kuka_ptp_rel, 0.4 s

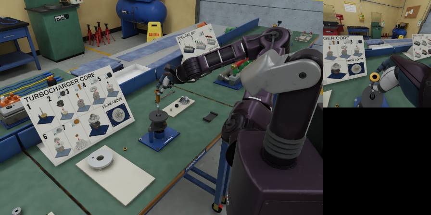R joints 41 136 -54 129 -120 38 -55, 323 -503 244, 58 9 -81, 20 -98 4, 13, tips 12 22 104, 13 57 105, 6 38 53, -8 35 47, -18 35 43. Torso joints 647. Base. Camera 252 360 716, 6 -84 -54, -100 -5 -3

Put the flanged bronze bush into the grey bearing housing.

PTP_REL {A1 3.16, A2 -4.02, A3 -4.86, A4 1.68, A5 -8.55, A6 2.42, A7 5.02}
GRIP(0.0)
